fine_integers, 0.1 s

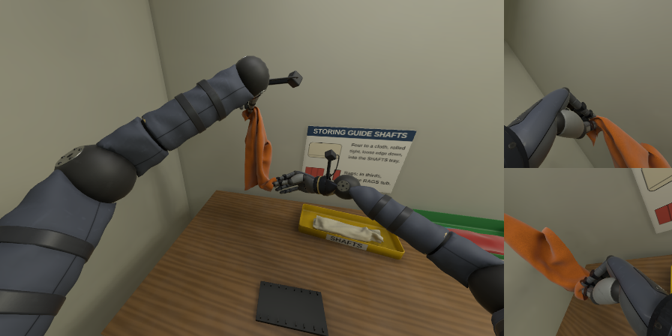R 675 -90 1092, 1 97 -25, 99 -5 -13, 0, tips 14 44 124, 22 52 126, 4 48 125, -12 47 122, -28 49 109. L 729 7 1349, 68 4 -73, -73 -12 -68, 0, tips 15 -37 125, 22 -51 126, 4 -52 127, -13 -47 122, -28 -48 109. Base. Head 0 25. Camera 143 0 1400, 91 0 -42, 0 -100 0
67544,-8966,109192,-14741,-12736,-10008,0,1360,4370,12402,2161,5171,12609,429,4827,12512,-1250,4680,12166,-2769,4876,10895,72872,722,134934,-19076,16609,-7124,0,1525,-3749,12535,2232,-5096,12582,386,-5248,12698,-1283,-4728,12186,-2792,-4846,10948,0,0,0,1,4363

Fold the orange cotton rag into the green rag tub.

66625,-10837,112196,-15534,-13827,-10057,0,1681,5836,11823,2036,4116,12210,387,4478,12347,-1249,4673,12166,-2742,4872,10871,72569,1067,132984,-18876,17238,-6986,0,1711,-5932,11738,2001,-3842,12130,446,-4464,12322,-1279,-4778,12179,-2786,-4841,10948,-3,1,-2,1,4379
